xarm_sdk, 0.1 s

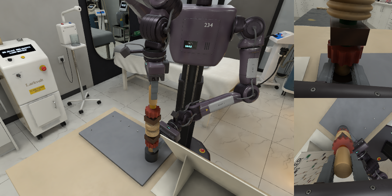R 524 -130 1144, 0 0 -100, -93 -36 0, 29. L 522 -129 879, 82 -53 -21, -55 -84 0, 29. Base. Camera 1015 -24 1448, -81 -21 -54, -26 97 1
right.set_servo_cartesian([524.0, -130.4, 1144.3, -179.9, 0.2, -68.6])
right.set_gripper_position(223)
left.set_servo_cartesian([522.2, -128.8, 878.5, -179.8, -77.8, -33.3])
left.set_gripper_position(223)
base.move(0.0, 0.0, 0.0)

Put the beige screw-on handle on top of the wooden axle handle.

right.set_servo_cartesian([524.2, -130.7, 1142.5, -180.2, 0.1, -94.1])
right.set_gripper_position(1)
left.set_servo_cartesian([521.2, -128.3, 879.7, -179.1, -78.1, -34.0])
left.set_gripper_position(2)
base.move(-0.2, -0.1, 0.0)
